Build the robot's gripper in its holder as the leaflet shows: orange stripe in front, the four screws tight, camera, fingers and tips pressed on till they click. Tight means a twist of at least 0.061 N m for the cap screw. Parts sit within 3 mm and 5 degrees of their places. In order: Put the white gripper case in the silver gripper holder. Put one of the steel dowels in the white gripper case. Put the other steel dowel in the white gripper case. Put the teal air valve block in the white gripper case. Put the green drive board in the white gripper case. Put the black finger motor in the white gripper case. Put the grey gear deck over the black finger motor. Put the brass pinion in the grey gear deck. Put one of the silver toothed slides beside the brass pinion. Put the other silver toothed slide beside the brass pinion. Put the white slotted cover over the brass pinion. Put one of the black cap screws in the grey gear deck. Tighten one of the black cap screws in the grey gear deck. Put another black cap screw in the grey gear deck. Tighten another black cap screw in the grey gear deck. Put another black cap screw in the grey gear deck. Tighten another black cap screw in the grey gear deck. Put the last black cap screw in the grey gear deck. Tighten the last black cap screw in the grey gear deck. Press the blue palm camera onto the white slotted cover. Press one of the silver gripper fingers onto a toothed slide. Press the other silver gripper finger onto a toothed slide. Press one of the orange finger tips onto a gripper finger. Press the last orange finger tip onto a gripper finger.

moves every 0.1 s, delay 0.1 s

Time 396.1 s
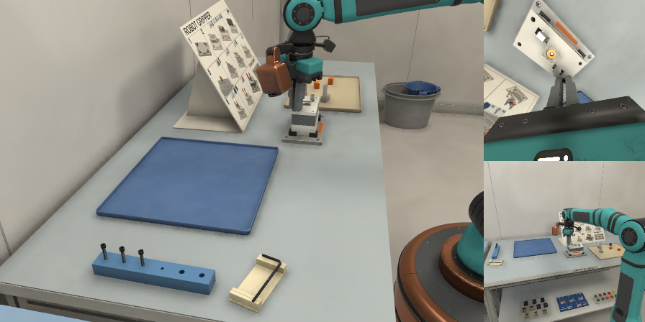C529 R530605504499600503559503419007

R501499501500567500500
R501499501500567500500
R501499501501567500500
R502499501501567500500
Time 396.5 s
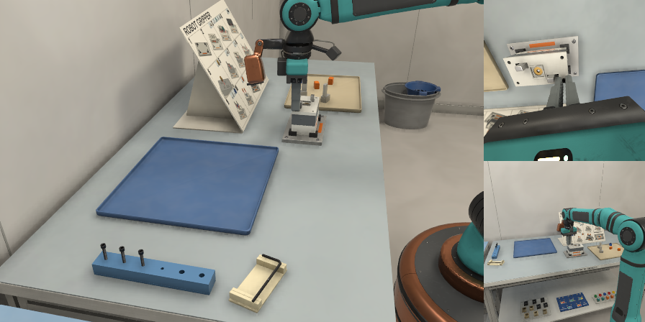C529 R530605504502600502481502402007

R502499500501567500500
R502499500500567500500
R502499500500567500500
R502499500500567500500
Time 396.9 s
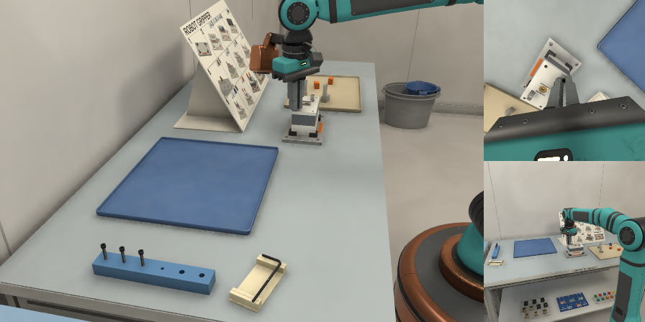C529 R530605505503600500415503447007

R502499500500567499500
R502499500500567499500
R501499500500567499500
R501499500500566500500
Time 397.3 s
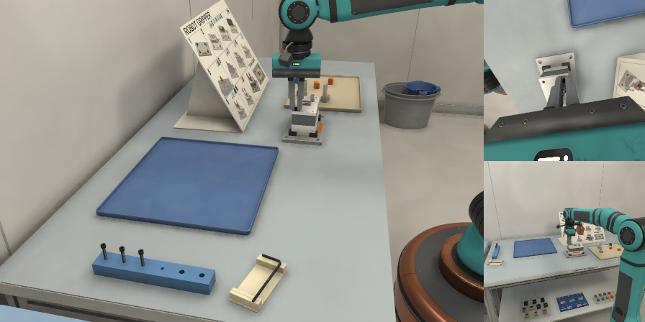C529 R530605505502600498401503516007

R501499500500566499500
R501499500499563500500
R501499500499544500500
R501499500499523500500
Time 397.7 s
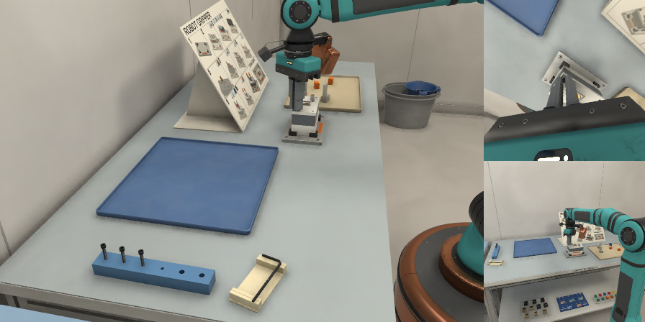C529 R530605505501600497452503588007

hold
hold
hold
R501499500500500500514
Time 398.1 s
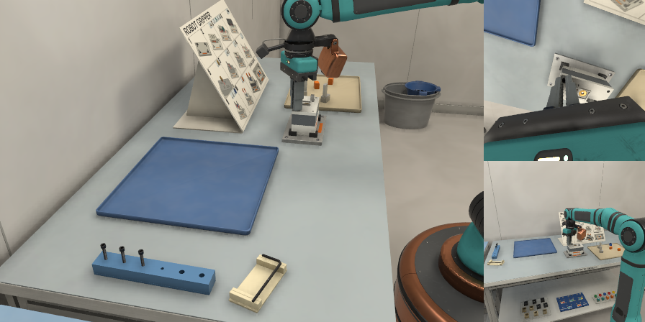C529 R530605504500600496470504595007

R501499500500500500505
hold
hold
R502498500
R501492500
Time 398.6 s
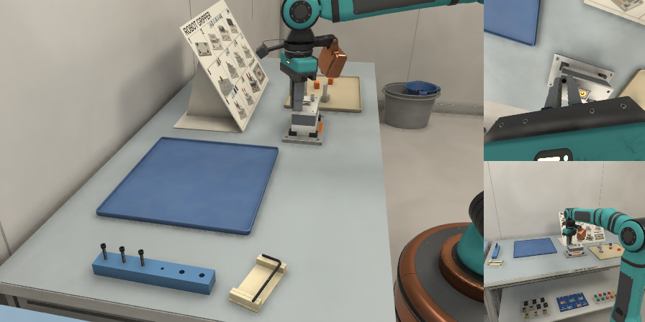C529 R530605504500600496470504595012

R501486500500496501500
R501484500501476501500
R501487500501454501500
R501493500502437501500
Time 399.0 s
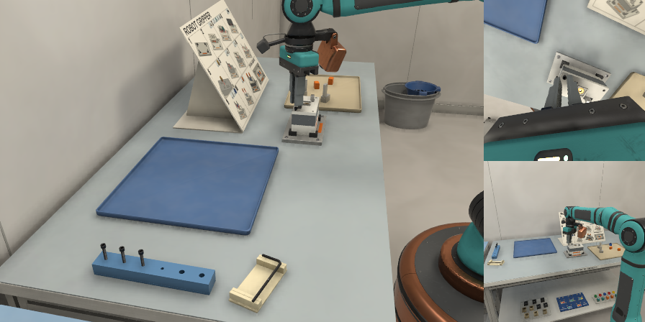C529 R530601504500600497456503590012

R501497500502432501500
R501498500502432501500
R501498500502433502500
R501498501501434502500
